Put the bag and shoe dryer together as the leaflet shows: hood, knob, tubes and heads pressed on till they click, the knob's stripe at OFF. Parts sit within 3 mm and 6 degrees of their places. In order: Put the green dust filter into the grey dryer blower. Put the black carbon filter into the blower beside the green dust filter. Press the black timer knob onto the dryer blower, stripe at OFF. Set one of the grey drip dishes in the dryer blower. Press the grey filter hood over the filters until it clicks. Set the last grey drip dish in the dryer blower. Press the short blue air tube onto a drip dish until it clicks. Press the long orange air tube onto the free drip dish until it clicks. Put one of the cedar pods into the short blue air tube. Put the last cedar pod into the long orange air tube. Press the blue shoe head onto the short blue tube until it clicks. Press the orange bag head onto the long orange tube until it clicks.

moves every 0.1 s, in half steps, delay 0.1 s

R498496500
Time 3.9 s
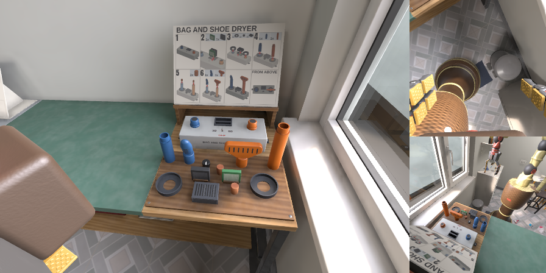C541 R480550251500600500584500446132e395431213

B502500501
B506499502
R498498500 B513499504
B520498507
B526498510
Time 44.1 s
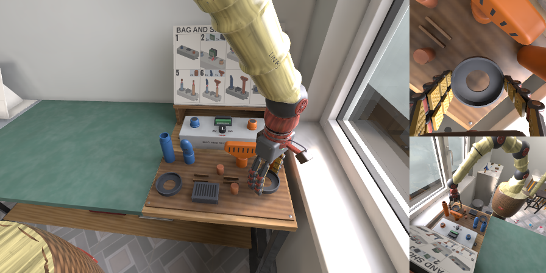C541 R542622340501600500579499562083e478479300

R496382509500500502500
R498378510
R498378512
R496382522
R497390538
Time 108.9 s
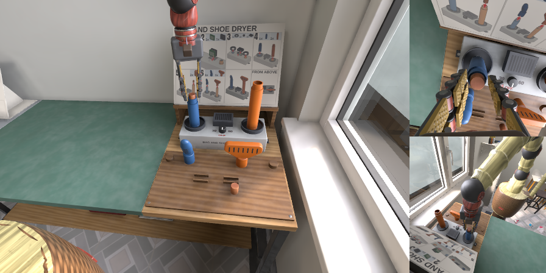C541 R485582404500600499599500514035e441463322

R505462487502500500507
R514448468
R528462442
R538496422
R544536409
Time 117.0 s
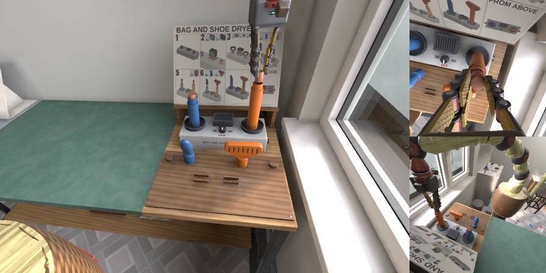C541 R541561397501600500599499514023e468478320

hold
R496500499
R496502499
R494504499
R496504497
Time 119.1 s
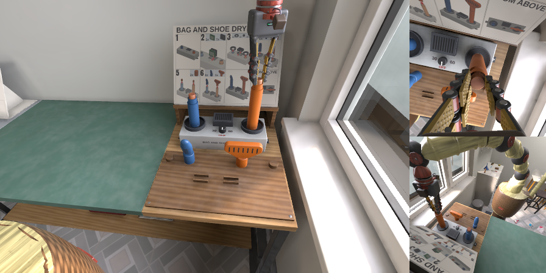C541 R540567397501600500599499514023e468480321

hold
hold
hold
hold
R496488499
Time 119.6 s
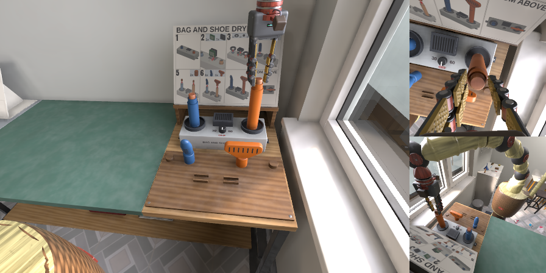C541 R541568397501600500599499514035e468479321

R496478499
R485462493500502498527
R463448483500504500500
R434454471500508500500
R412482460500510500500
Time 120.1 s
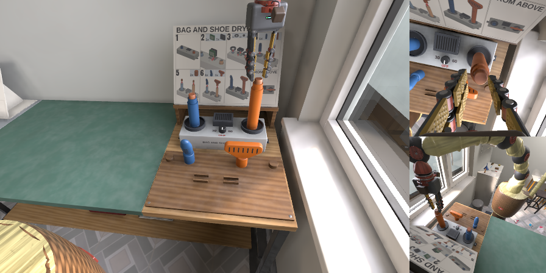C541 R538562396501600500599499513035e465474319

R403520455500512500500
R406548457500512500500
R412562460498512502500
R414566461498510502500
R414564459500510502500
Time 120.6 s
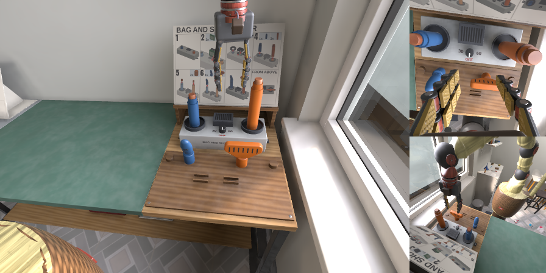C541 R515567386502600500600498503062e452459310

R412564458500510502500
R412562458500512500500
R414564459500512500500
R418562460500510500500
R424556463498508502500
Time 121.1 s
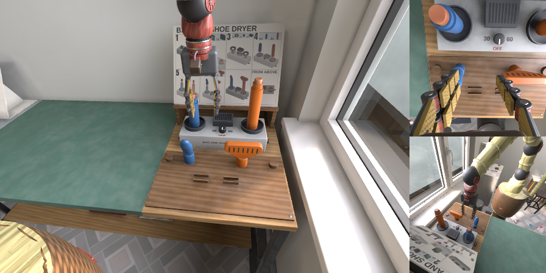C541 R494585377502600500600498493062e442454306

R439544470500506502500
R459530480500506502500
R478514488
hold
R498498498
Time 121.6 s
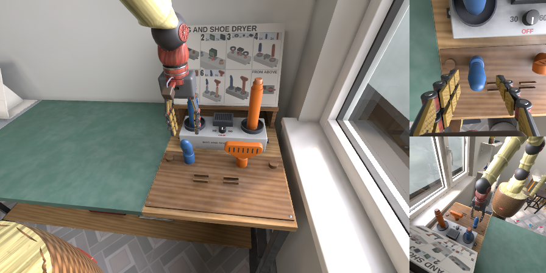C541 R480596371501600499599499487062e438454306

hold
hold
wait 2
R502496498
hold
R503496496
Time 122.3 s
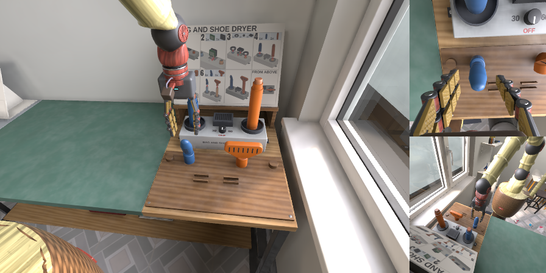C541 R480596371501600499599499488062e438454306

hold
hold
hold
R500510500
R500526500500498500500
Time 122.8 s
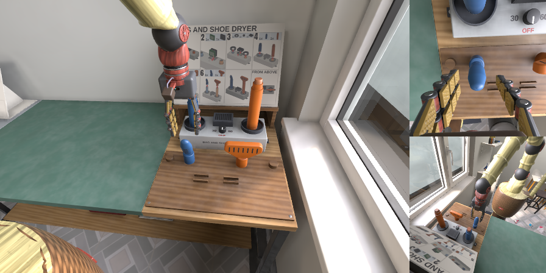C541 R480596370501600500599499488062e438454306

R498548500
R498560500
R499570496
R501572496
R500572498
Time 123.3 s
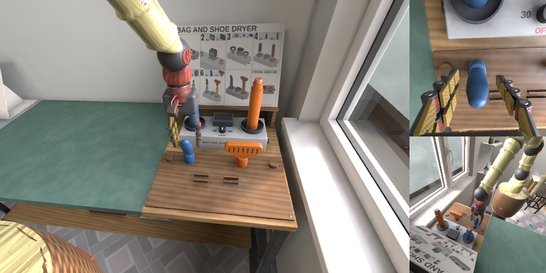C541 R480610371501600499599499488062e442461312

R498568498
R498554498
R500536498502500498466
R500516498
R499506496
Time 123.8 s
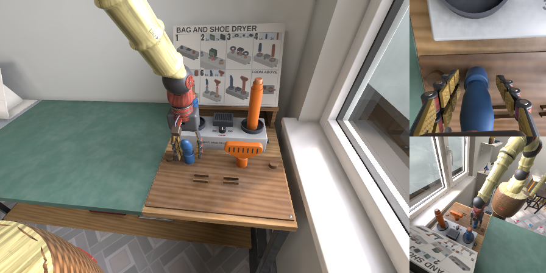C541 R480625371501600500599499488062e446471318

hold
hold
hold
hold
hold
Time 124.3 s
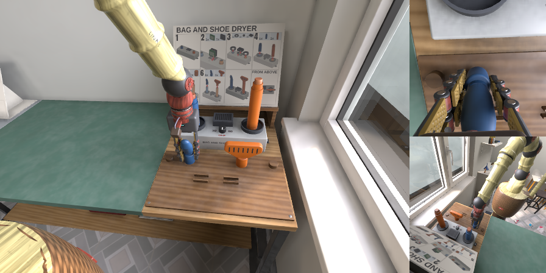C541 R480626371501600500599499488039e446471318

hold
hold
R500484498
R500468500
R501440506
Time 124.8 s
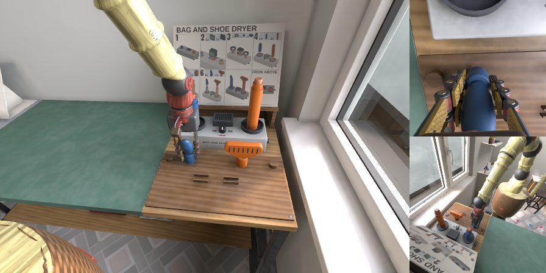C541 R480624371501600500599499488038e446471318

R502416513
R502400529
R504396542
R506396550
R508394553
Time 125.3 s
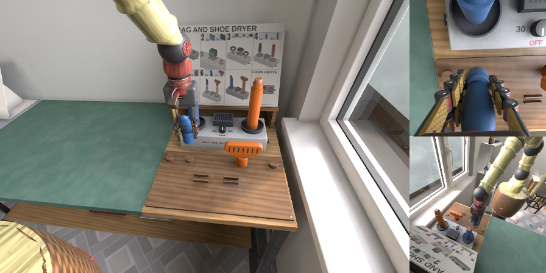C541 R481603377501600500599499488038e441461313

R506394552
R506394552
R506394550
R508400553
R508436565
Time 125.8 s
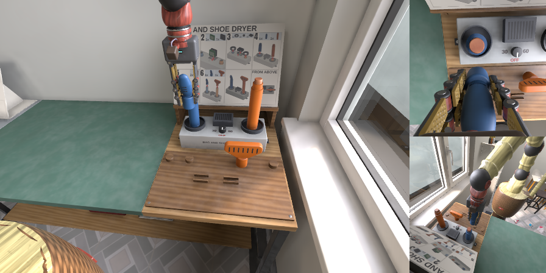C541 R483576391501600500599499488038e437454311

R510476573
R507510556
R506518532
R501510506
hold
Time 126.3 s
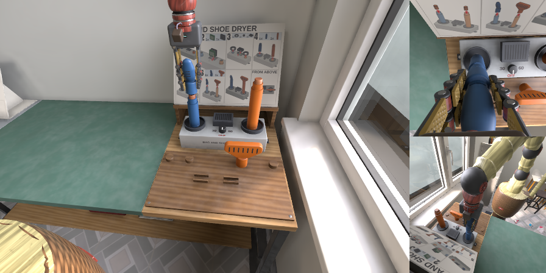C541 R485574405501600499599499488038e439460319

R499494494
hold
hold
hold
hold
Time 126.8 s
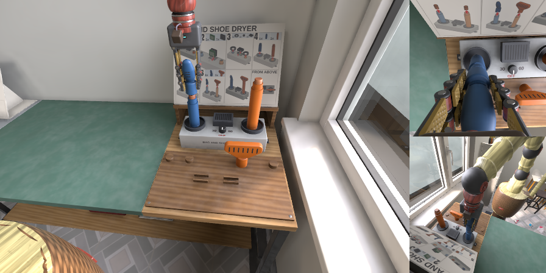C541 R485574404501600500599499488038e439460319

hold
hold
hold
hold
R499500496
R499504494502500500500
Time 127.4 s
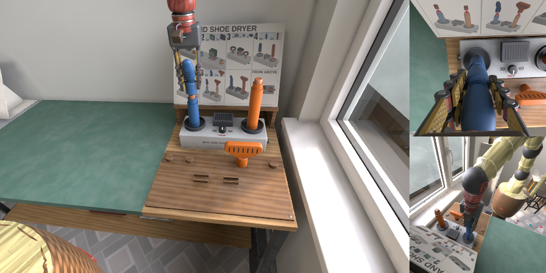C541 R485574404501600500599499488038e439460319

R499506494504500501500
R501506494
R499506496504500499500
R499508496506500499500
R499508496506500499500
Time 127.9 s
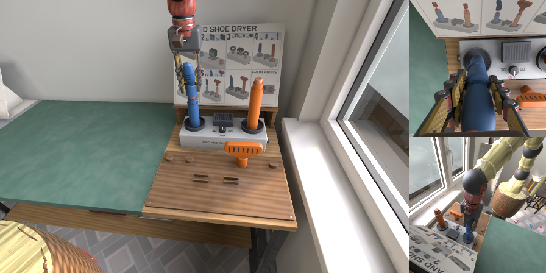C541 R485576404501600502599499488038e439459318

R499506494
R501506496502500500500
R500504498
R500502500
R500498500
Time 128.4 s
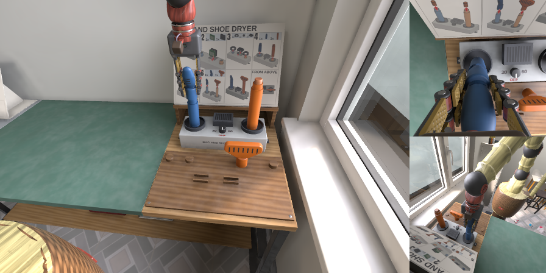C541 R485578403501600505599499488038e439459317

R500498500
hold
R500500500498500500500
R500502498494500501500
R500504498492500500500
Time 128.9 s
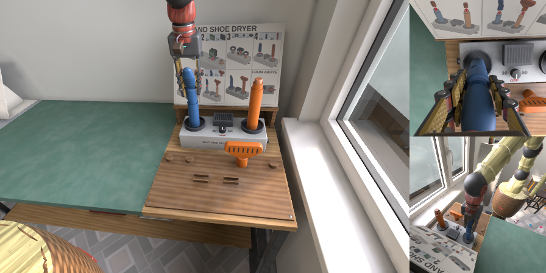C541 R485579404501600505599499488038e439460318

R500506498494500501500
R500508498
R499510496
R499512496500500500500
R499514496
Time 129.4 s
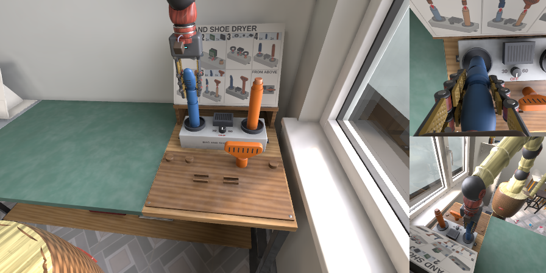C541 R485581404501600500599499488038e440462321

R498512498
R499512496
R499514496
R499518496
R499520496
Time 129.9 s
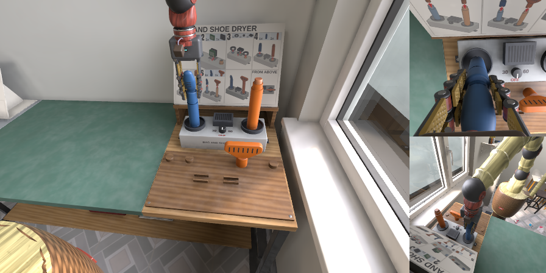C541 R485582404501600500599499488038e440463322

R499522496
R500498498500500500500
hold
hold
hold
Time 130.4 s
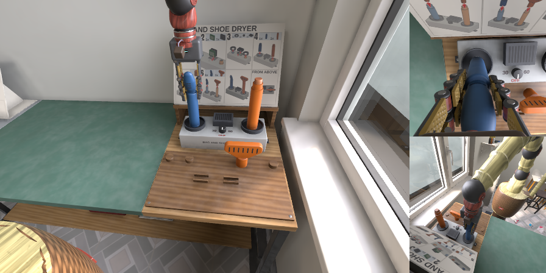C541 R485583404501600500599499488038e440464322

hold
hold
R499494496
R499490496
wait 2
R499496496
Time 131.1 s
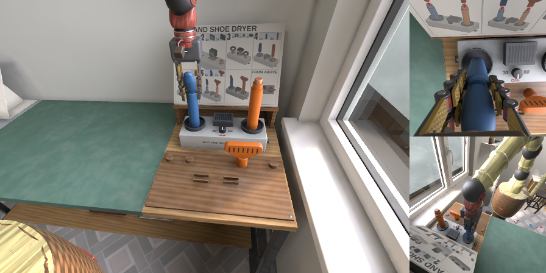C541 R485583404501600500599499488038e440463321

hold
hold
hold
R499496496500500500512
hold
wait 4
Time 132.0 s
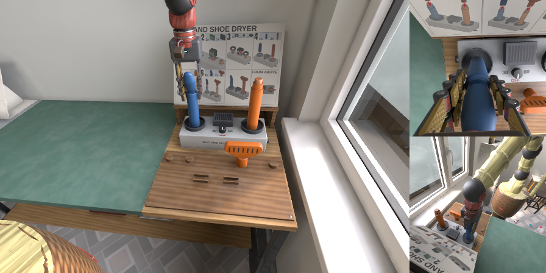C541 R485583404502600500599499488043e440463321

hold
hold
R500492498
R500476498
R500454498
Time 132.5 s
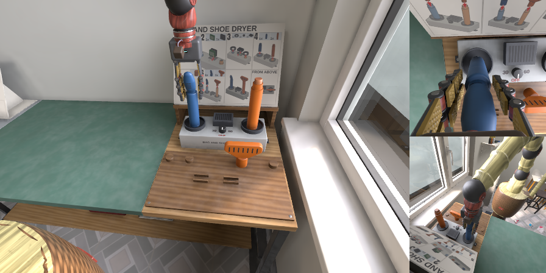C541 R485583404501600500599499488050e440463321

R500426498500500502500
R501404496500500502494
R503388494500496500500
R508384489500492500500
R518382483500482500500
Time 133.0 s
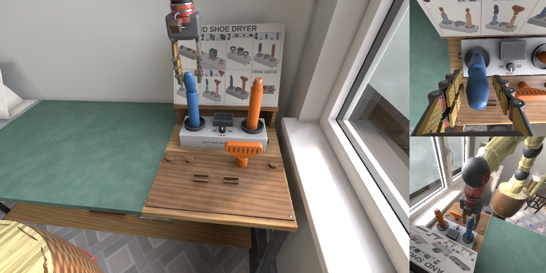C541 R485565404501600500599499489050e438456316

R532398472500468502500
R547430456500452502500
R557474446498442502500
R562520443498438500500
R560556444500438500500
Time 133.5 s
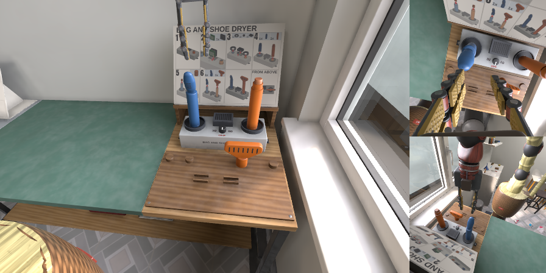C541 R493544396501600500598499521044e439450308

R555580446500440500500
R551586449500444500500
R548590450500444498500
R550590451500444498500
R551590449500444498500
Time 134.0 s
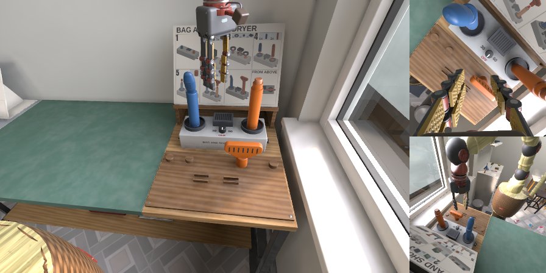C541 R508564383500600500574500567044e447453306

R550590451500444500500
R550590451500444500500
R548586452500448498500
R543578455500452498500
R534564464500460498500
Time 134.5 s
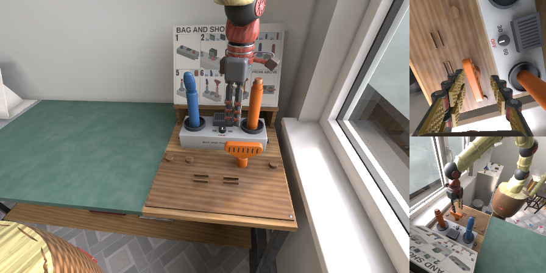C541 R521587370499600500534500594044e458462306

R523542476500472498500
R511522486500484498500
R503506493
R498498498500498498500
hold
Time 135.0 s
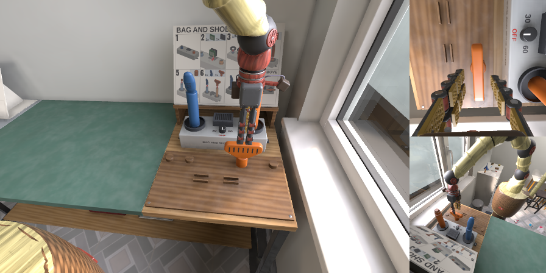C541 R527598365500600500512500599044e463468306

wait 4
R496496499
hold
hold
hold
R498508500
R500524500
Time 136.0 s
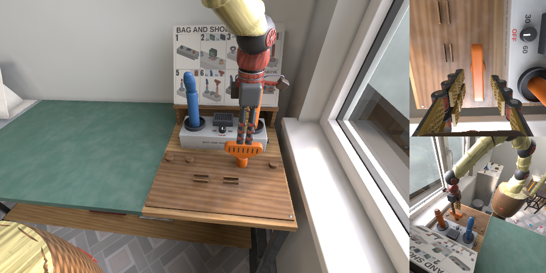C541 R527598365500600500512500599044e463467307

R500548500
R500560500500500498500
R498554498
R498536498500500498466
R496516497
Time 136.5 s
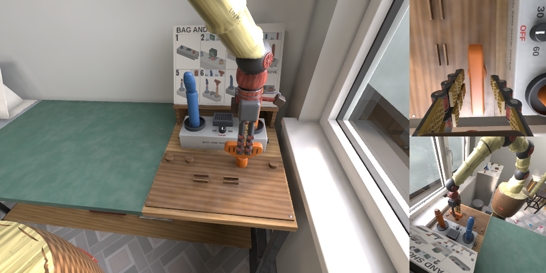C541 R527611365500600500512500599044e466474310

R496506497
hold
hold
hold
hold
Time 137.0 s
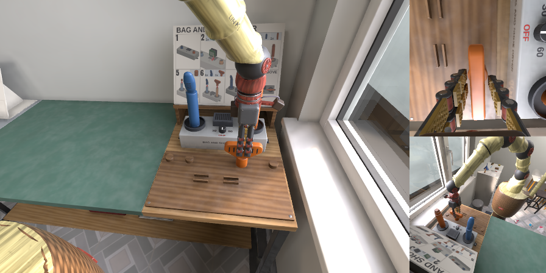C541 R527613365501600500512500599031e467475310

hold
R496496499
hold
hold
hold
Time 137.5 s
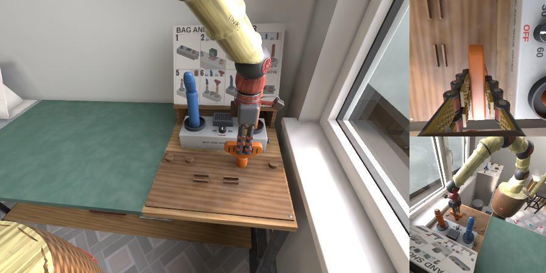C541 R527613365501600500512500599021e467475310

R498484500
R498466500
R501436504
R502414511
R506398524
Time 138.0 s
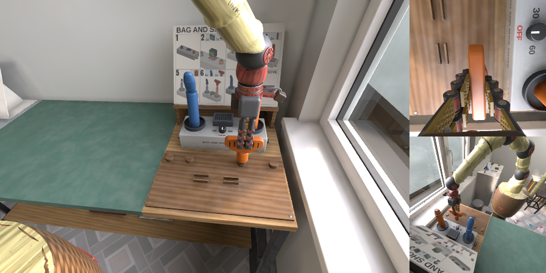C541 R528605366501600500512500599021e465472309

R510390534
R515388540
R516388542
R514390542
R512390541
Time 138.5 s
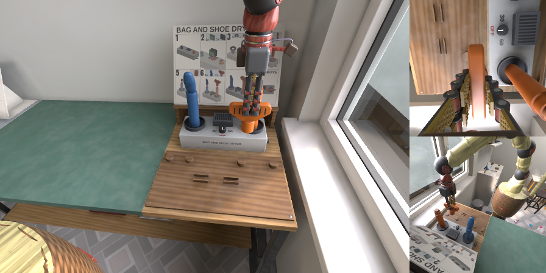C541 R531578375501600500512500599021e461465308

R512388541
R514388542
R514390542
R516396544
R521426557
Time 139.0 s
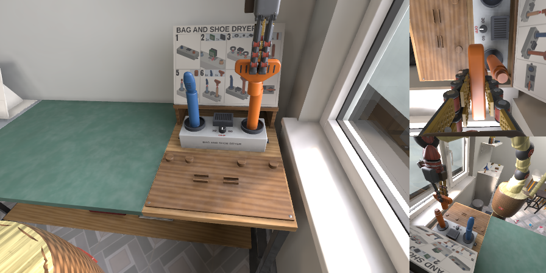C541 R535550386501600500512500599021e461463310

R525464568
R518502554
R508518530
R501512506
hold
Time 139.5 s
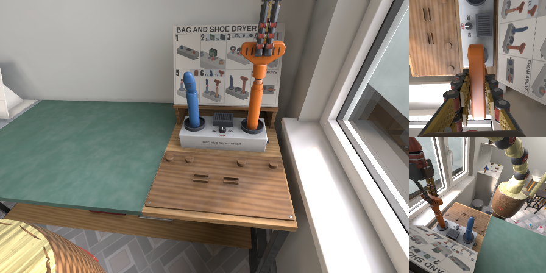C541 R541546398500600499512501599021e467476320

hold
hold
hold
hold
hold
